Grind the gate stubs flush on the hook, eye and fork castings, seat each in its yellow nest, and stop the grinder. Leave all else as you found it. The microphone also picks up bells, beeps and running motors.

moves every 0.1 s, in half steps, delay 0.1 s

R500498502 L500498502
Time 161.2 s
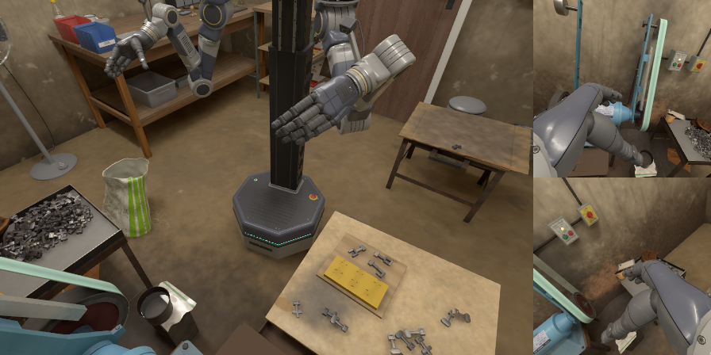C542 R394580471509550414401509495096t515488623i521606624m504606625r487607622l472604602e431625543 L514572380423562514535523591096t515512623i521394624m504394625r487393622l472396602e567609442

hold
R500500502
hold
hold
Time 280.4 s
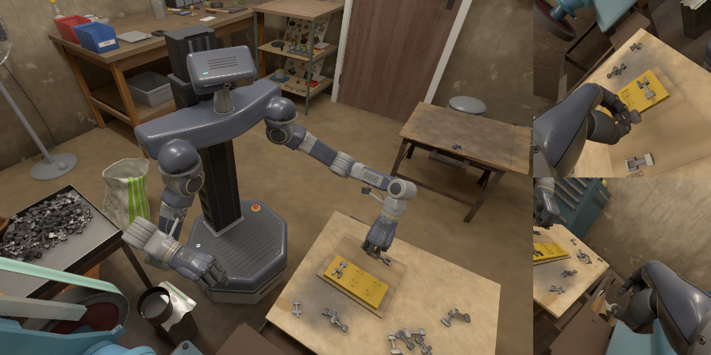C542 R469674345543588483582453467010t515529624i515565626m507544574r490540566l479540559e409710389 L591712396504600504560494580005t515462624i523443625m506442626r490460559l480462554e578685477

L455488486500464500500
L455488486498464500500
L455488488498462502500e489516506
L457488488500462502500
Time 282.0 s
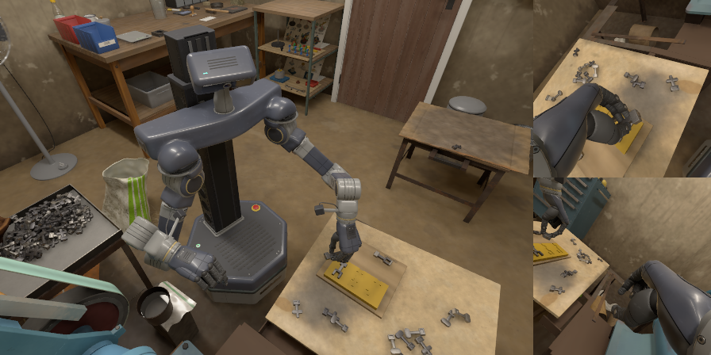C542 R469674345543588483582453467010t515529624i515565626m507544574r490540566l479540559e409710389 L555703384473595515463476590005t515462624i523443625m506442626r490460559l480462554e570691465

L470492492512472520500
L467492490512472520500
L467490490512472520500
L470492492512472520500
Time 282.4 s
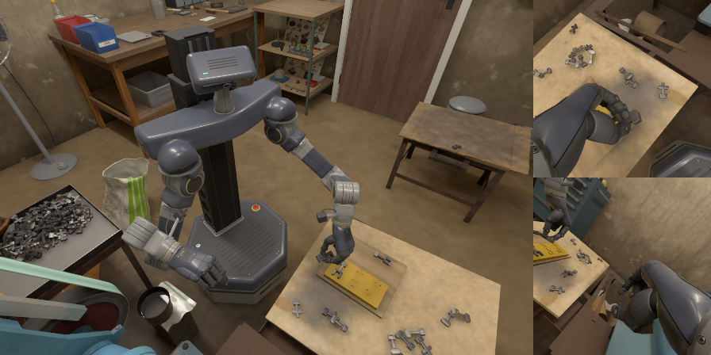C542 R469674345543588483582453467010t515529624i515565626m507544574r490540566l479540559e409710389 L547701381455588515450461577005t515462624i523443625m506442626r490460559l480462554e569689459

L470492492512472520500
L467492490512472520500e501486485
L469492490512470520500e515476493
L470492492512470520500e513478493
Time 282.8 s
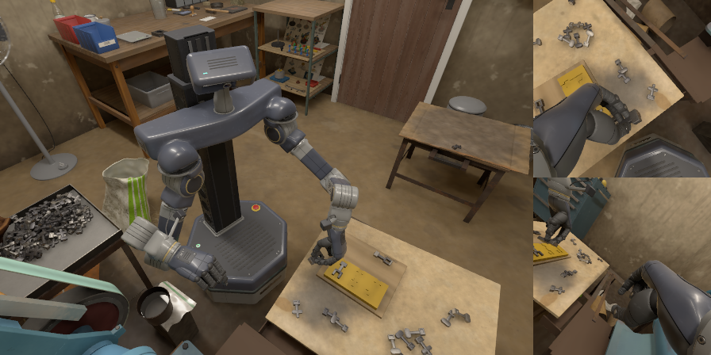C542 R469674345543588483582453467010t515529624i515565626m507544574r490540566l479540559e409710389 L540699379439579512442446561005t515462624i523443625m506442626r490460559l480462554e567688454

L468492494512472520500e507484493
L468490492512472520500e505486493
L470492492512472520500e498494492
L468492492512472520500e501492494
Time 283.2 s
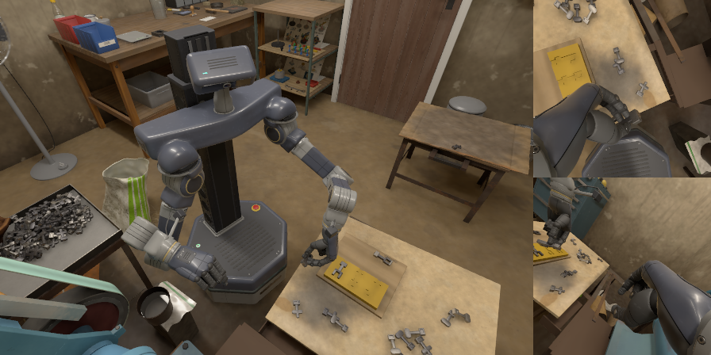C542 R469674345543588483582453467010t515529624i515565626m507544574r490540566l479540559e409710389 L533697376426568504440432542005t515462624i523443625m506442626r490460559l480462554e569684452

L468492494510470520500e501494496
L468492494510470520500e495504495
L468494494512472520500
L466492492512472520500
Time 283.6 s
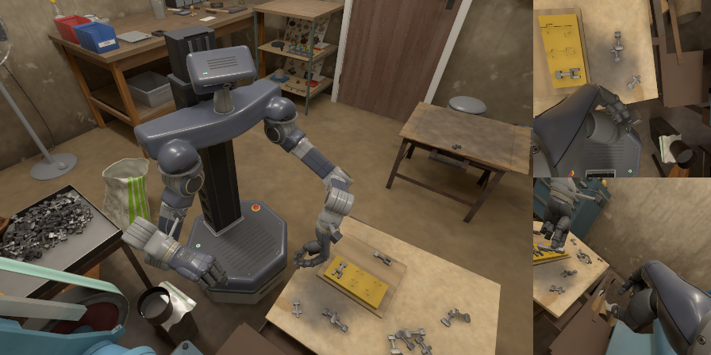C542 R469674345543588483582453467010t515529624i515565626m507544574r490540566l479540559e409710389 L525696374417556492444420522005t515462624i523443625m506442626r490460559l480462554e568684451

L466492492512472520500
L466492494512472520500
L466492494512472520500
L466492494512472520500
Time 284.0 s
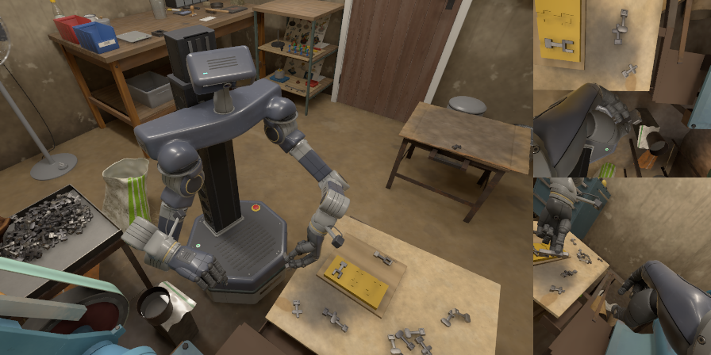C542 R469674345543588483582453467010t515529624i515565626m507544574r490540566l479540559e409710389 L518694372413544478454411503005t515462624i523443625m506442626r490460559l480462554e565687449

L466492494512472520500
L466492494510470520500
L468494494510472520500
L481496498507484513500
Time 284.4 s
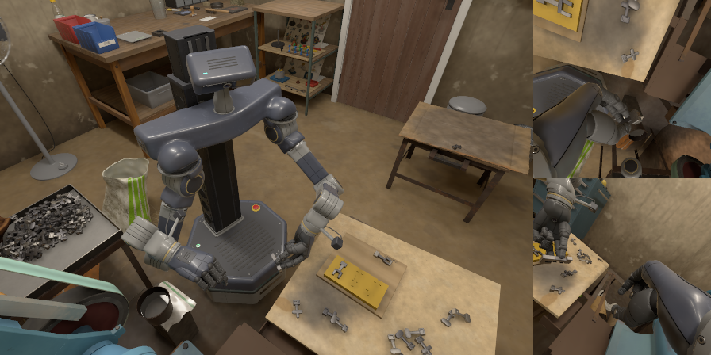C542 R469674345543588483582453467010t515529624i515565626m507544574r490540566l479540559e409710389 L511692370413535464467406488005t515462624i523443625m506442626r490460559l480462554e560691448

hold
hold
L500498502
hold
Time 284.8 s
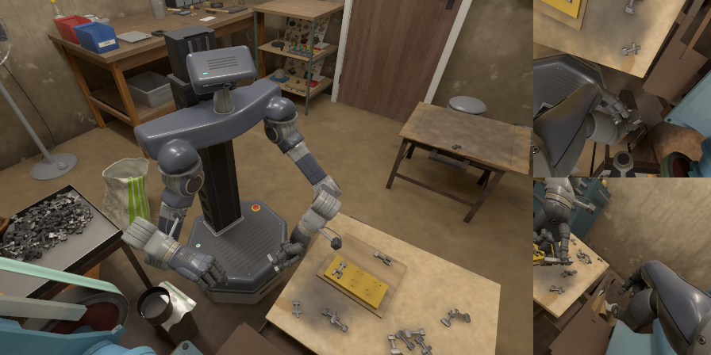C542 R469674345543588483582453467010t515529624i515565626m507544574r490540566l479540559e409710389 L509692369414531459473405483005t515462624i523443625m506442626r490460559l480462554e559692448

hold
hold
R501498504
hold
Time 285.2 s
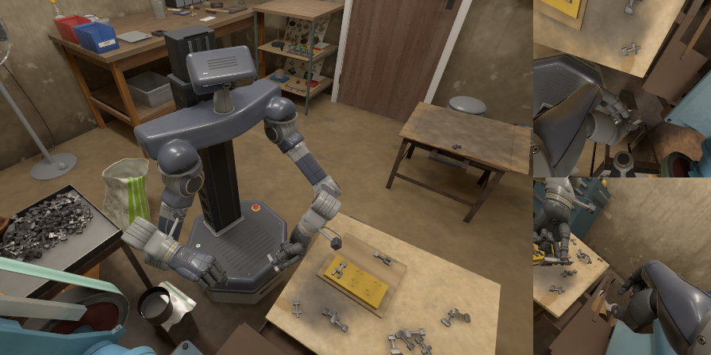C542 R469674345543588483582453467010t515529624i515565626m507544574r490540566l479540559e409710389 L508692369414531459473405483005t515462624i523443625m506442626r490460559l480462554e559692448

hold
hold
B500500498
B500500491
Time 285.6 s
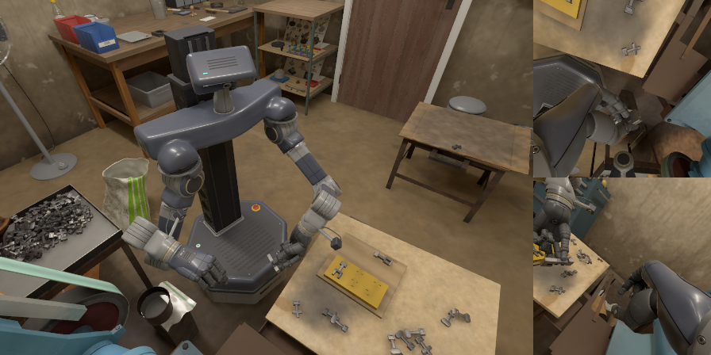C542 R469674346543588483582453467010t515529624i515565626m507544574r490540566l479540559e409710389 L508692369414531459473405483005t515462624i523443625m506442626r490460559l480462554e559692448

B500500481
B500500470
B500500460
B500500451
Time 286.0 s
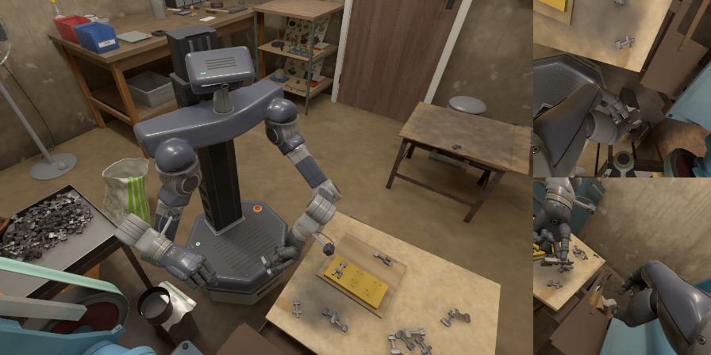C542 R461674345542588480580453462010t515529624i515565626m507544574r490540566l479540559e405710392 L502692366412531465472405485005t515462624i523443625m506442626r490460559l480462554e558692443

B500500443
B500500436
B500500430
B500500426
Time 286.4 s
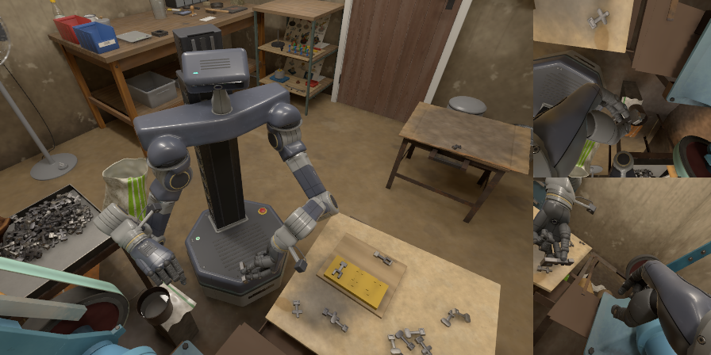C542 R439674347538588472572453448010t515529624i515565626m507544574r490540566l479540559e393710402 L483692360407531482470405491005t515462624i523443625m506442626r490460559l480462554e552692427

B500500423
B500500421
B500500421
B500500422
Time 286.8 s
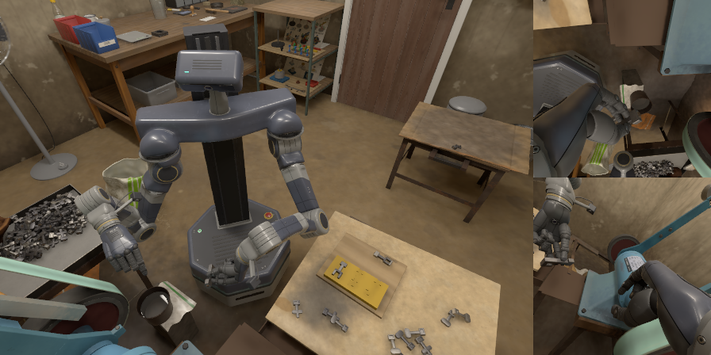C542 R412674356530588464557453433010t515529624i515564626m507544574r490540566l479540559e380710420 L457692358405531504469405498005t515462624i523443625m506442626r490460559l480462554e540692407

B500500425
B500500430
B500500436
B500500442
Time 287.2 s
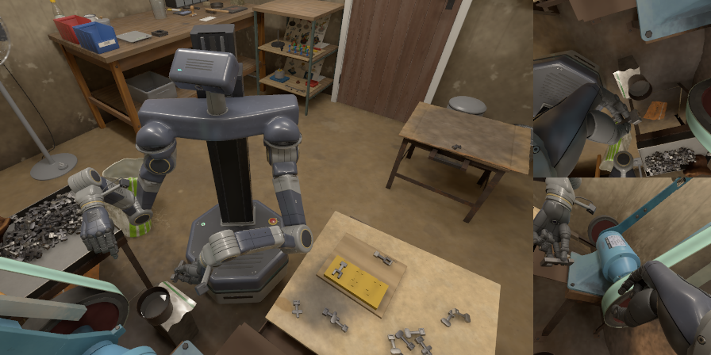C542 R388674370522588458541453422010t515529624i515564626m507544574r490540566l479540559e372710440 L433692362408531525469405505005t515462624i523443625m506442626r490460559l480462554e525692391

B500500450
B500500459
B500500469
B500500480
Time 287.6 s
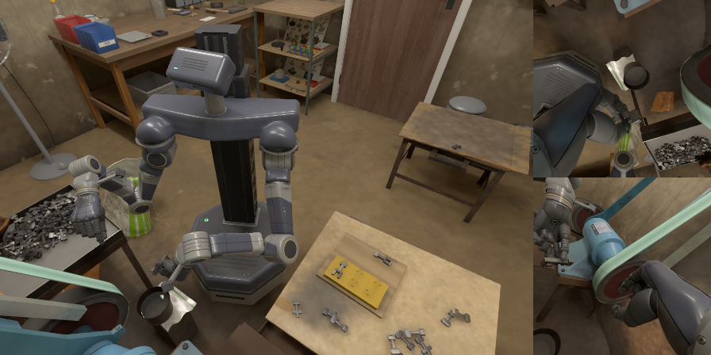C542 R375674381516588456529453417010t515529624i515564626m507544574r490540566l479540559e368710454 L418692367413531538470405509005t515462624i523443625m506442626r490460559l480462554e512692382

B500500490
hold
hold
hold
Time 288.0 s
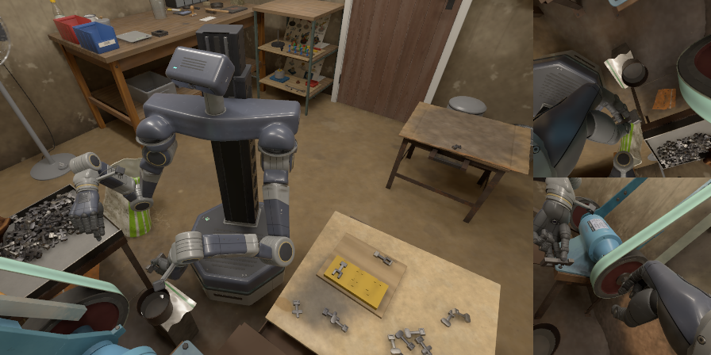C542 R373674384514588455527453416010t515529624i515565626m507544574r490540566l479540559e368710458 L416692369414531540470405510005t515462624i523443625m506442626r490460559l480462554e509692380

hold
hold
hold
hold
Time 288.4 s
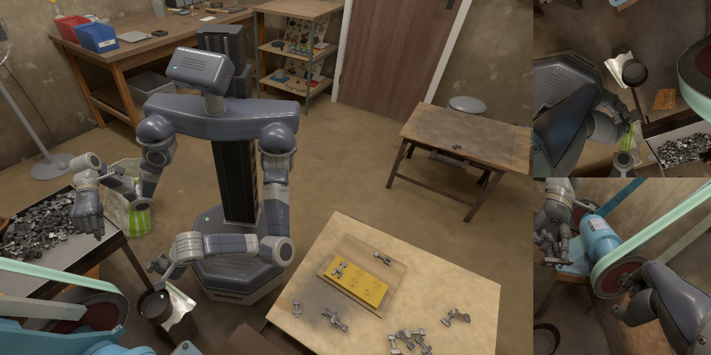C542 R373674384514588455527453416010t515529624i515565626m507544574r490540566l479540559e368710458 L416692369414531540470405510005t515462624i523443625m506442626r490460559l480462554e509692380

R499530472497504494500 L480496469500514502500
R496562440494506491500 L460494441501526506500
R496578427496506489500 L456492433501528506500
R494576430494508489500 L463492444501522506500
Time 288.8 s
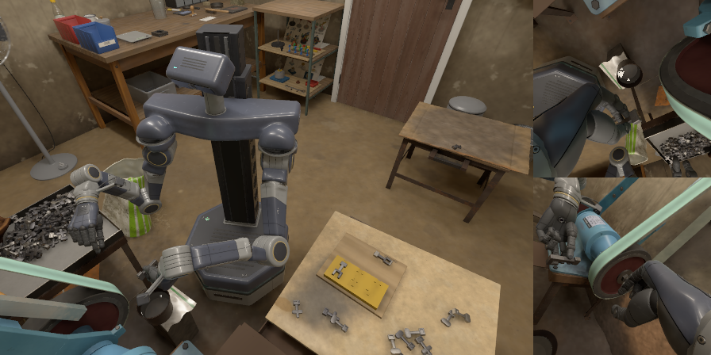C542 R372683375518587453523450416010t515529624i515565626m507544574r490540566l479540559e375714457 L410691361419529551474404513005t515462624i523443625m506442626r490460559l480462554e504687377

R494574430494508489500 L472492463501512504500
R496574429494508489500 L483496477
R496576429494508489500 L489498484
R495570434494508489500 L491498485498500500500
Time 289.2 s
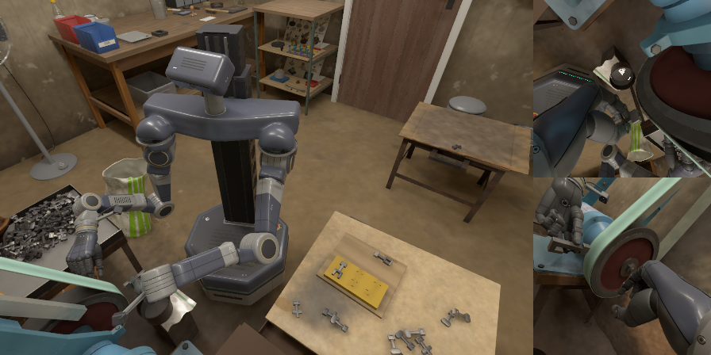C542 R371699359523583449513445417010t515529624i515565626m507544574r490540566l479540559e387719456 L405690353423527557477404514005t515462624i523442625m506442626r490460559l480462554e496678373

R498544458 L492498491
L497498494
R502500500498502500500 L499498496
L499498496
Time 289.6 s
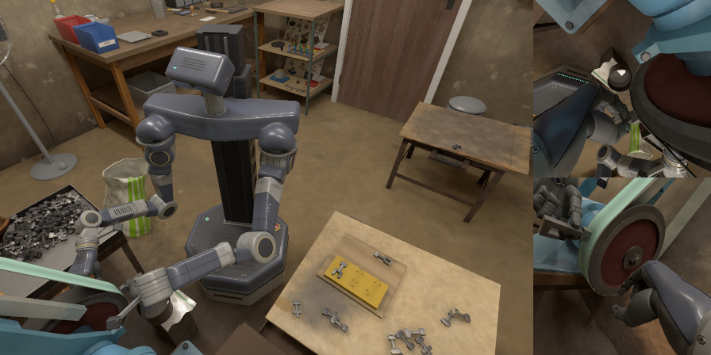C542 R371707352525581447509443418010t515529624i515565626m507544574r490540566l479540559e390719455 L403690351423528558477404515005t515462624i523442625m506442626r490460559l480462554e494676373

L497498496
L495496495
R500498502
hold
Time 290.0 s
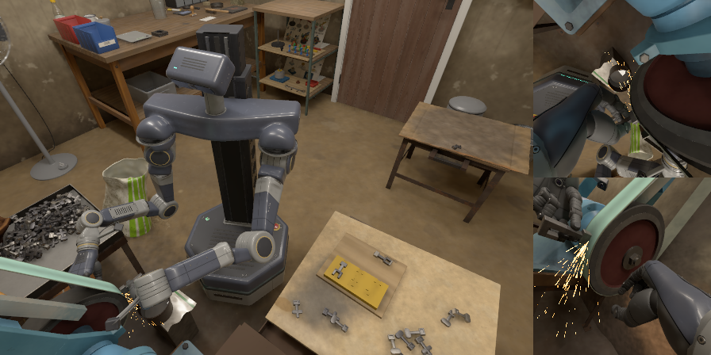C542 R371707352524581446508443418010t515529624i515565626m507544574r490540566l479540559e391719455 L403691351424528558476404514005t515461624i523442625m506442626r490460559l480462554e493675373

Ll500501500
Li499507498
hold
Lm499510495
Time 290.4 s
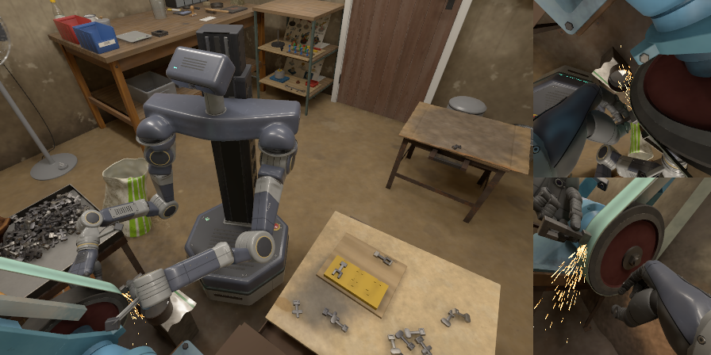C542 R371707352524581446508443418010t515529624i515565626m507544574r490540566l479540559e391719455 L403691351424528558476404514005t515461623i523441626m506441626r490460559l479462554e493675373

R500498500 Lt503479490m499511495
Lt503479491i500510496
R500498500
hold
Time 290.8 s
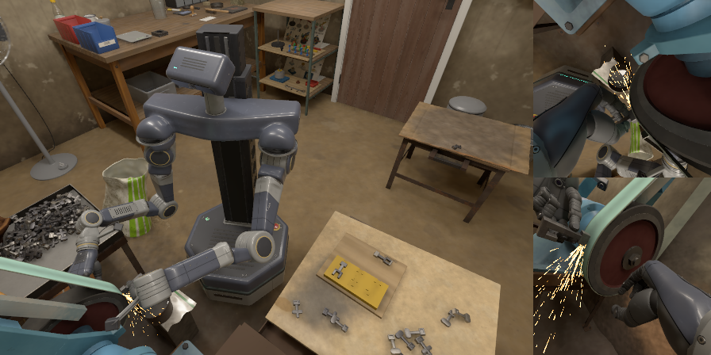C542 R371707352524581446508443418010t515529624i515565626m507544574r490540566l479540559e391719455 L403691351424528558476404514004t515459623i523439626m505439626r490460559l479463554e493675373

hold
hold
hold
L497492494499496504500
